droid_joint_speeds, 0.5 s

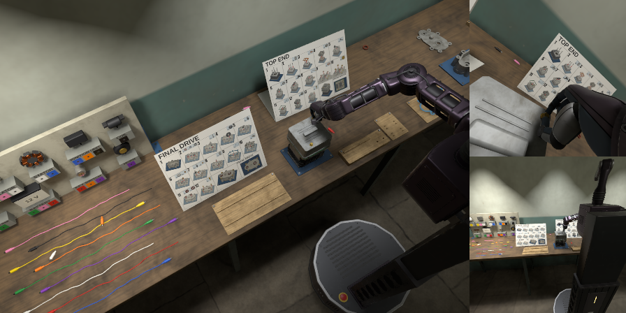R joints 83 7 -109 84 46 -74 103, 549 56 193, 0 1 -100, 98 -20 0, 1, tips 16 30 90, 15 49 93, 6 37 53, -9 36 47, -18 36 42. Torso joints 799. Base. Camera -43 695 1407, 44 -19 -88, -49 -87 -5

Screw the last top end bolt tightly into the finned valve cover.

[0.00, 0.00, 0.00, 0.00, 0.00, 0.00, 0.00, 0.92, 0.000, -0.005, 0.000, -0.001, 0.011, -0.002, 0.000, 0.001, 0.006, 0.000, -0.002, 0.006, 0.000, -0.004, 0.004, 0.000, 0.000, 0.000, 0.000]
